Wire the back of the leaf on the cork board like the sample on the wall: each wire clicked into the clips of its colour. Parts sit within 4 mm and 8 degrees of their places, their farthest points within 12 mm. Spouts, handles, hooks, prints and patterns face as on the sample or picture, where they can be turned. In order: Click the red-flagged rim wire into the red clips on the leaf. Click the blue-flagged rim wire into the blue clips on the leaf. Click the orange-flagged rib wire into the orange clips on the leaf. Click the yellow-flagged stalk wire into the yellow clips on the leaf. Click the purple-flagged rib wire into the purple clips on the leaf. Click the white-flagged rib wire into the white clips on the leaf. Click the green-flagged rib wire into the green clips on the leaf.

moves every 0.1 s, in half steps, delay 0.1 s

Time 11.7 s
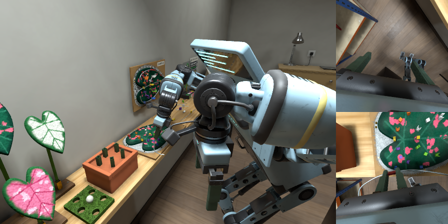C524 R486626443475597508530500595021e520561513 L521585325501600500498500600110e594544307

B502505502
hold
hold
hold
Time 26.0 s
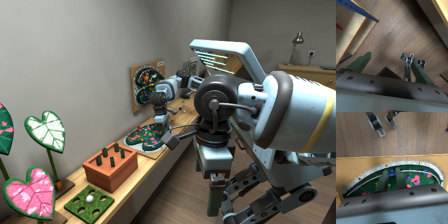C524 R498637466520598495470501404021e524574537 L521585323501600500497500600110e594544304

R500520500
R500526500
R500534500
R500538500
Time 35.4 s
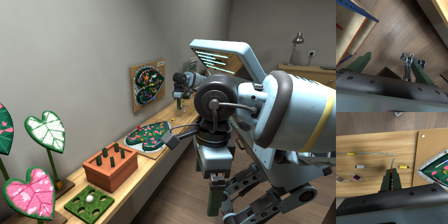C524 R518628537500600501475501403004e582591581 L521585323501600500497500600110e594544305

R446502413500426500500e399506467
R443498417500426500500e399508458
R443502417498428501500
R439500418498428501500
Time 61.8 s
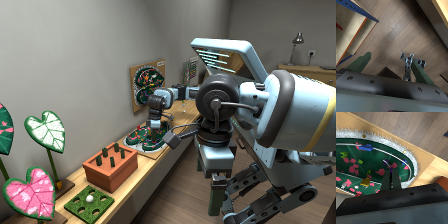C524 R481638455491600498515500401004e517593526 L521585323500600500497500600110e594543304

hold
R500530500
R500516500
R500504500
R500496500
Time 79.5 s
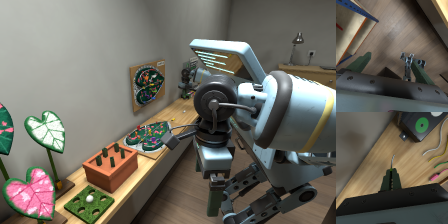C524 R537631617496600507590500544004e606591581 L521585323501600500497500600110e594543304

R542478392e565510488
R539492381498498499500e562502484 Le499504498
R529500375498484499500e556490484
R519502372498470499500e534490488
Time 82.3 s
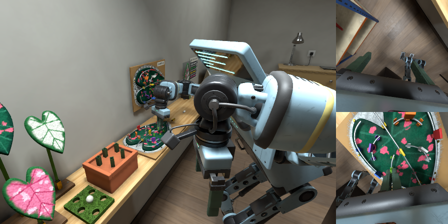C524 R489632474494600495437500577004e527590545 L521585323501600500497500600110e594544304

hold
hold
hold
R500506500
R502512499502502499500
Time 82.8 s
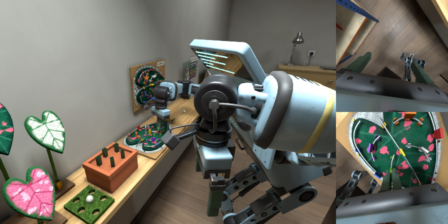C524 R488633474494600495437500577004e527590545 L521585323501600500497500600110e594544304

R502518499
R502518499
R502518499
R500518500
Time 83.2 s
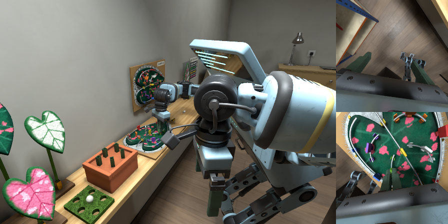C524 R489636474494600496437500578004e527592545 L521585323501600500497500600110e594544304

R500518500
R500520500
R500528500
R500536500
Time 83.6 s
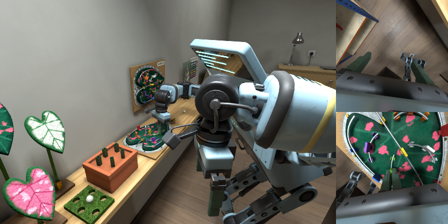C524 R489638474493600495437500578004e527593545 L521585323500600500497500600110e594544304

R500542500
R498544501
R498546501
hold
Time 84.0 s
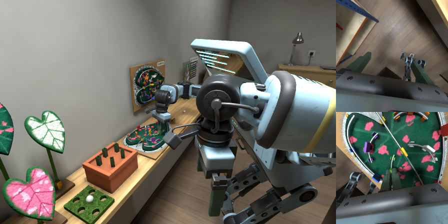C524 R489638474493600495437499578004e527593545 L522585323500600500497500600110e594544304

hold
R498530501
R498516501
R498504501
R498496499e496490495
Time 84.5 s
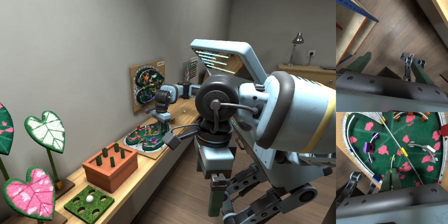C524 R489638474493600495437500578004e527593546 L521585323500600500497500600110e594544304

R498494499e496488495
hold
hold
R498496501502500499510
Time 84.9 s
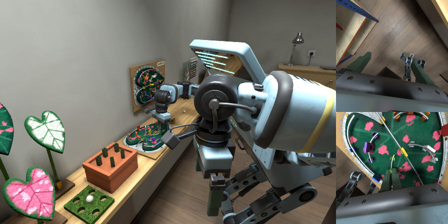C524 R489638474493600495437500578004e527592546 L521585323501600500497500600110e594544304

R498498501
R499498498501500498500
R499496498
R500480500
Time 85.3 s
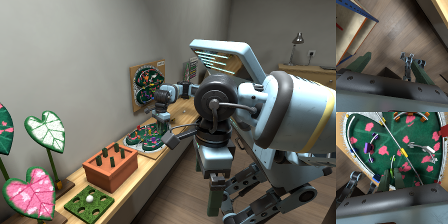C524 R489638474494600495437500578014e527592545 L521585323501600500497500600110e594544304

R500458500500500500540
R500432500500500500540
R500414500500500500532
R500414500
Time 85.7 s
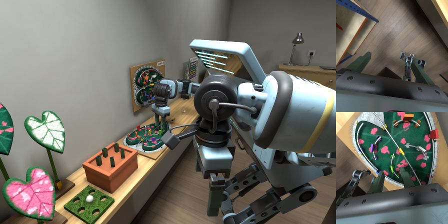C524 R489626474494600495437500578050e526588544 L521585323501600500497500600110e594544304

R500424500
R499442498
R499464498
R500484500
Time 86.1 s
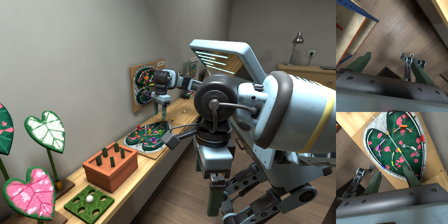C524 R489612474494600495437500578060e526581542 L521585323501600500497500600110e594544304

hold
Re502492501
R500500500
hold
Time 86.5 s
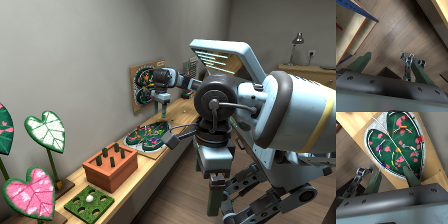C524 R489610474494600495437500578060e526579542 L521585323501600500497500600110e594544304

hold
hold
hold
hold
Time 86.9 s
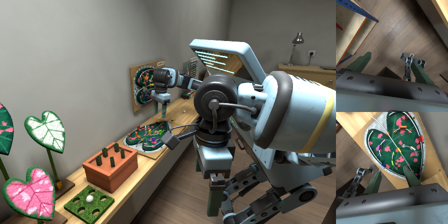C524 R489610474494600495437500578060e526579542 L521585323501600500497500600110e594544304

hold
hold
hold
hold
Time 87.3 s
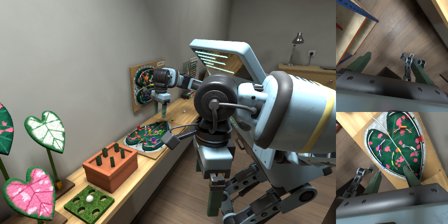C524 R489610474494600495437500578060e526579542 L521585323501600500497500600110e594544304

done
